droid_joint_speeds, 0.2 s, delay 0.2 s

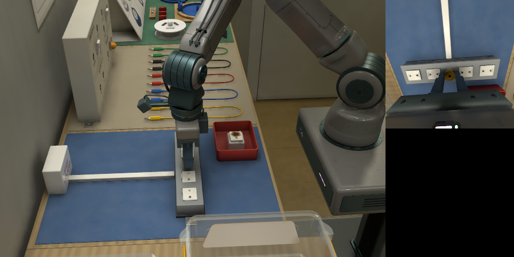R joints 30 46 73 105 -48 67 -120, 512 166 55, -1 0 -100, -1 -100 0, 26. Torso joints 437. Base. Camera 552 948 718, -5 -80 -60, -100 7 -1

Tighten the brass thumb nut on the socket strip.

[-0.18, -0.24, -0.38, -0.02, 0.36, -0.18, 1.65, 1.00, -0.003, 0.000, 0.000, 0.00]
